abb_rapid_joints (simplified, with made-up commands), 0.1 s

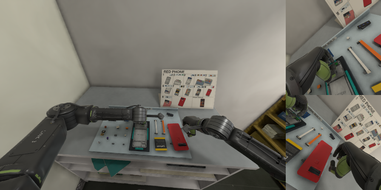R joints 34 56 -40 131 40 -82 48, 425 -215 71, 1 1 -100, 99 14 1, 5, tips 17 33 106, 18 61 108, 6 44 75, -10 40 66, -21 39 60. L joints 76 24 -94 105 38 -82 88, 493 29 34, 0 0 -100, -100 -2 0, 0, tips 18 -36 106, 19 -58 108, 6 -43 74, -9 -40 66, -21 -39 60. Torso joints 376. Base. Camera 109 5 558, 79 6 -61, 7 -100 0
T_ROB_R: MoveAbsJ [34.2,56.3,-40.1,131.1,40.0,-81.7,48.2], v10, fine, tool0;
T_ROB_R: g_MoveTo 4.8;
T_ROB_R: Set_thumb [17.5,32.7,106.0];
T_ROB_R: Set_index [18.1,61.4,107.8];
T_ROB_R: Set_middle [6.3,43.7,74.5];
T_ROB_R: Set_ring [-9.8,40.1,66.3];
T_ROB_R: Set_little [-21.3,38.7,59.7];
T_ROB_L: MoveAbsJ [76.5,23.9,-93.6,105.2,38.5,-81.6,88.2], v10, fine, tool0;
T_ROB_L: g_MoveTo 0.0;
T_ROB_L: Set_thumb [17.7,-36.0,106.1];
T_ROB_L: Set_index [18.6,-58.1,107.6];
T_ROB_L: Set_middle [6.2,-43.3,73.9];
T_ROB_L: Set_ring [-9.5,-39.9,65.8];
T_ROB_L: Set_little [-21.2,-38.9,59.7];
Set_torso [375.5];
Set_base [0.0,0.0,0.0];

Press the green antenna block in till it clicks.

T_ROB_R: g_MoveTo 4.9;
T_ROB_R: Set_thumb [17.5,32.6,106.0];
T_ROB_R: Set_index [18.0,61.6,107.8];
T_ROB_R: Set_middle [6.0,43.9,74.3];
T_ROB_R: Set_little [-21.5,38.7,59.3];
T_ROB_L: MoveAbsJ [76.2,23.3,-93.7,104.5,38.2,-81.4,88.2], v30, fine, tool0;
T_ROB_L: g_MoveTo 0.3;
T_ROB_L: Set_thumb [17.7,-37.4,106.1];
T_ROB_L: Set_index [18.6,-53.1,107.6];
T_ROB_L: Set_middle [6.1,-43.9,73.3];
T_ROB_L: Set_ring [-9.5,-39.8,65.7];
T_ROB_L: Set_little [-21.0,-38.9,59.8];
Set_base [0.2,-0.1,0.0];
